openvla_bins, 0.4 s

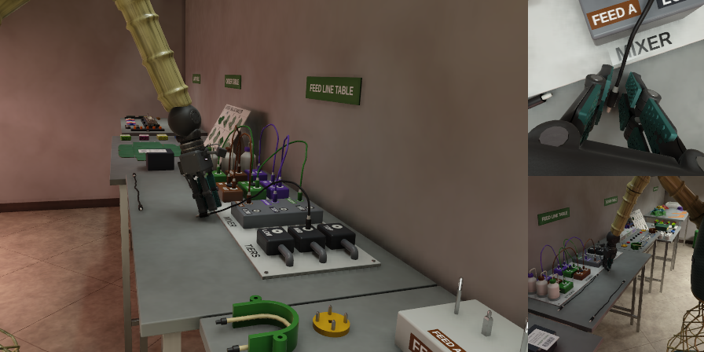R -148 74 1170, 26 96 13, -27 20 -94, 20. Camera 378, 4 -97 -22

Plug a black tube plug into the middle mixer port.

131 138 129 128 128 128 46
